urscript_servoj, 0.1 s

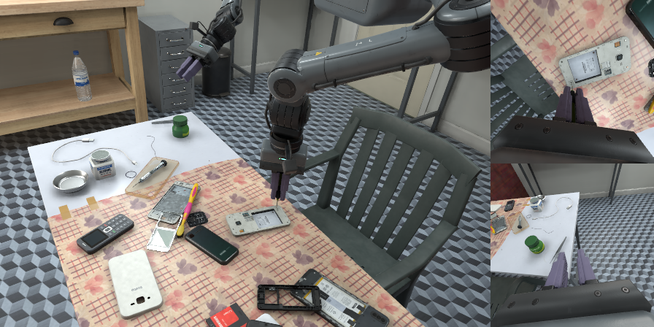R joints 56 78 -106 126 16 -31 -111, 454 -264 120, 77 28 -57, 35 -94 0, 22. L joints 78 57 -106 107 -66 -14 13, 409 314 49, 0 0 -100, 82 -57 0, 10. Torso joints 409. Base. Camera 782 882 579, -37 -74 -56, -91 41 5
servoj([0.9742, 1.3527, -1.8498, 2.2002, 0.2731, -0.5400, -1.9342]) # right
rq_move(195) # right
servoj([1.3663, 0.9994, -1.8546, 1.8626, -1.1568, -0.2361, 0.2264]) # left
rq_move(228) # left
set_torso([0.409])
set_base([0.000, 0.000, 0.0000])

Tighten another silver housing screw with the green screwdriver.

servoj([0.9750, 1.3561, -1.8496, 2.2030, 0.2710, -0.5397, -1.9337]) # right
servoj([1.4152, 0.9865, -1.9296, 1.8664, -1.1241, -0.2207, -0.2766]) # left
rq_move(255) # left
set_base([0.000, 0.000, -0.0001])
